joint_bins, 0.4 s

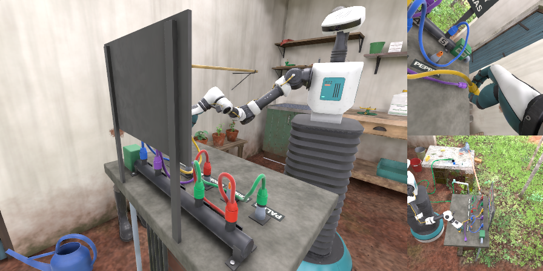R joints 20 45 94 6 -74 28, 508 -586 125, 6 -36 -93, 83 -50 24, 19, tips 16 33 123, 23 66 124, 6 67 125, -10 43 56, -22 41 51. Torso joints 337. Base. Camera 1198 -36 358, -81 -51 -29, -54 84 2

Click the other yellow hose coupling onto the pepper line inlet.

138 125 128 130 131 178 10 128 128 128 128 128 128 128 128 128 128 128 128 128 128 128 128 128 128 128
